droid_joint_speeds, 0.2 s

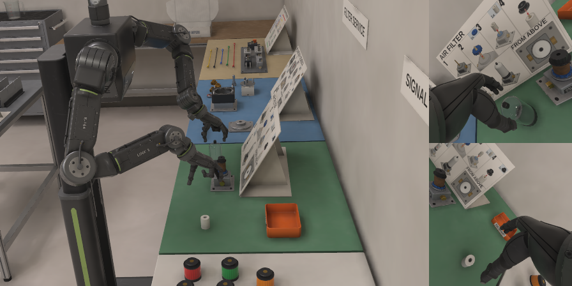R joints -16 38 -14 130 19 -64 21, 371 -208 182, 0 0 -100, 97 26 0, 81, tips 13 -11 103, 20 89 104, 5 90 105, -8 34 56, -18 33 50. L joints 67 55 -123 119 3 -63 112, 392 224 129, 0 0 -100, -99 -11 0, 62, tips 13 -2 105, 20 -76 105, 6 -76 106, -8 -34 55, -18 -33 48. Torso joints 920. Base. Camera 482 -1682 1002, -4 90 -42, 100 3 -5

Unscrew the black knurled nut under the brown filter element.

[0.02, 0.00, 0.00, -0.02, 0.02, 0.00, -0.01, 0.00, 0.000, 0.000, 0.000, 0.000, 0.000, 0.000, 0.000, 0.000, 0.000, 0.000, 0.000, 0.000, 0.000, 0.000, 0.000, 0.29, -0.24, -0.05, -0.06, 0.20, 0.72, -0.98, 0.39, 0.000, -0.056, 0.000, -0.005, 0.021, 0.000, 0.000, 0.021, -0.005, 0.000, -0.005, -0.009, -0.002, 0.001, -0.005, -0.001, 0.000, 0.000, 0.00]
